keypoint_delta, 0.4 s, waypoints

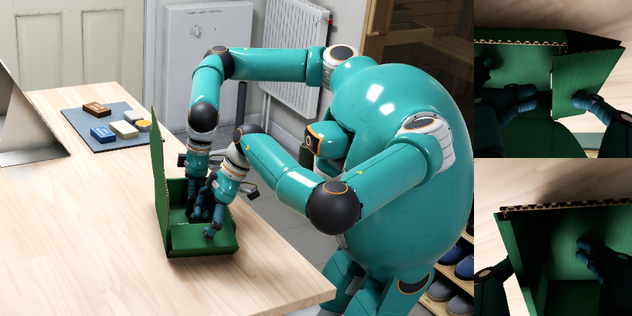R -51 879 1507, -9 100 3, 21 4 -98, 70, tips 0 -44 144, 12 44 145, -12 43 145. L -16 830 1317, -38 92 -3, 18 4 -98, 46, tips 0 33 126, 12 -30 131, -12 -30 131. Base. Camera 900, 3 44 89, 100 -7 0

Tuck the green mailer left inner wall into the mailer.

R502513495495495517499502498t500500501i500519502m500500500 L497501495503504502501500510t500503510i500500500m500500500 B500500500
